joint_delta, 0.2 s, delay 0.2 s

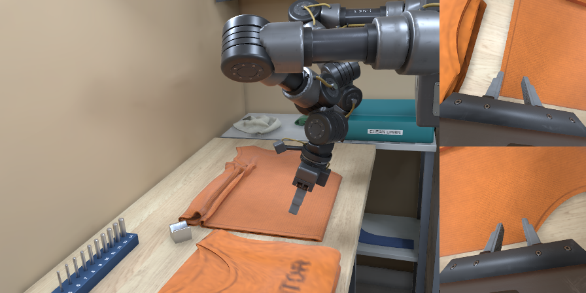R joints 96 -1 -127 133 -71 -35 43, 386 -112 977, 34 0 -94, 0 -100 0, 39. L joints 96 19 -132 140 -68 -44 28, 387 210 978, 35 0 -94, 0 -100 0, 39. Torso joints 867. Base. Camera 160 1175 1470, 37 -87 -32, -93 -37 -8

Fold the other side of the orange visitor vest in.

R439483482500505483518500 L435482480502500476523500 B500500500
